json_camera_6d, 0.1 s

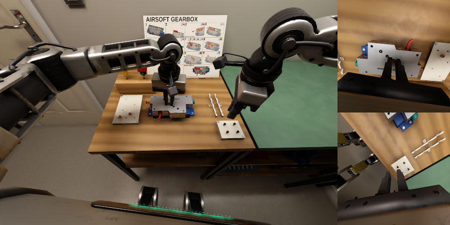R 193 -2 365, 0 61 79, 37 -73 57, 18. L 1 -42 489, 0 62 79, -99 -9 7, 11. Base. Head 6 52. Camera 438, 0 -62 -79
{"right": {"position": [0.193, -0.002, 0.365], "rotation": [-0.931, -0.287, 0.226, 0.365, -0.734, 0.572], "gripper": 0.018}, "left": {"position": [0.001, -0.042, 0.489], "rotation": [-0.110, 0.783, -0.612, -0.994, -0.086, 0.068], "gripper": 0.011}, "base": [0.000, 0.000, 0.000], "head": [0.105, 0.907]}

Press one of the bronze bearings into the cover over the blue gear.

{"right": {"position": [0.193, -0.002, 0.365], "rotation": [-0.931, -0.287, 0.226, 0.366, -0.734, 0.572], "gripper": 0.018}, "left": {"position": [0.001, -0.040, 0.491], "rotation": [-0.116, 0.783, -0.611, -0.993, -0.092, 0.072], "gripper": 0.000}, "base": [0.000, 0.000, 0.000], "head": [0.104, 0.907]}
